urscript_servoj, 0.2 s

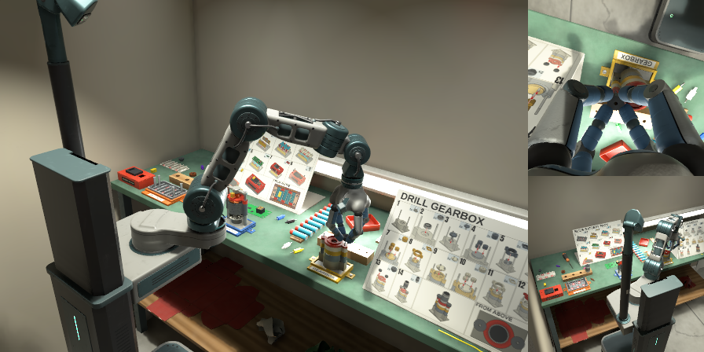R joints 64 -9 20 93 0 67 -113, 368 -475 135, 0 0 -100, 52 86 0, 19, tips 0 -19 157, 19 0 157, 0 19 157, -20 0 157. Torso joints 576. Base. Camera -611 -928 791, 72 56 -41, 62 -79 1
servoj([1.1089, -0.1616, 0.3464, 1.6164, 0.0037, 1.1780, -1.9793])
rq_move(224)
set_thumb([0.000, -0.019, 0.157])
set_index([0.019, 0.000, 0.157])
set_middle([0.000, 0.019, 0.157])
set_ring([-0.020, 0.000, 0.157])
set_torso([0.576])
set_base([0.000, 0.000, 0.0000])

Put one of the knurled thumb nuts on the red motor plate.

servoj([1.1093, -0.1621, 0.3523, 1.6284, 0.0035, 1.1599, -1.9790])
rq_move(248)
set_thumb([0.000, -0.012, 0.154])
set_index([0.008, -0.001, 0.152])
set_middle([-0.001, 0.007, 0.151])
set_ring([-0.007, -0.001, 0.150])
set_base([0.000, 0.000, -0.0002])
